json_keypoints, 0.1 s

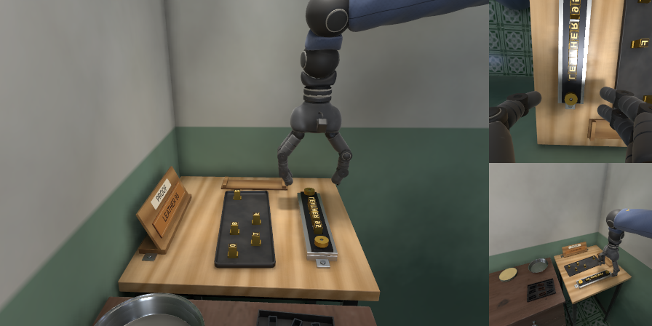R 851 -353 80, 0 0 -100, 85 52 0, 90, tips 0 -57 176, 15 55 177, -15 55 178. Base. Camera 530 341 406, 56 -75 -36, -80 -59 -1
{"arm": {"points": [850.5, -353.9, 200.1, 804.2, -382.0, 79.8, 897.6, -324.9, 80.3], "thumb": [0.0, -57.1, 176.1], "index": [15.2, 54.9, 177.4], "middle": [-15.2, 55.1, 177.6]}, "base": [0.0, 0.0, 0.000]}

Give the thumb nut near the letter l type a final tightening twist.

{"arm": {"points": [837.4, -330.6, 244.4, 786.9, -361.1, 124.4, 887.7, -299.4, 124.4], "thumb": [0.0, -60.2, 176.1], "index": [15.2, 60.3, 178.1], "middle": [-15.2, 60.2, 178.4]}, "base": [0.0, -0.1, 0.000]}
